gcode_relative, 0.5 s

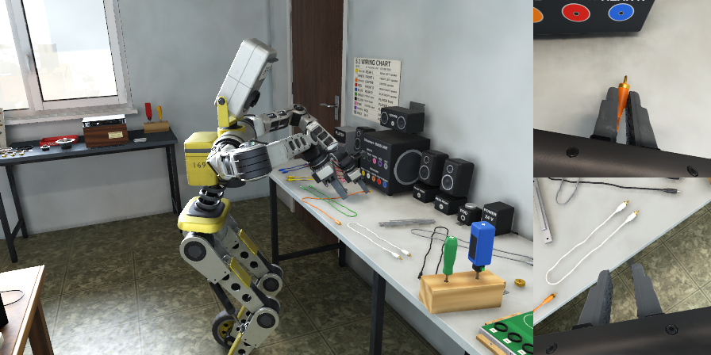R 423 -225 211, 57 0 -82, 1 -100 0, 23. L 565 262 38, 57 7 -82, 12 -99 0, 10. Base. Camera 306 -1468 698, -9 94 -33, 100 9 -4

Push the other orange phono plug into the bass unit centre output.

T2 G91 G1 X2.1 Y75.1 Z18.2 A0.1 B0.5 C14.2 S0.2
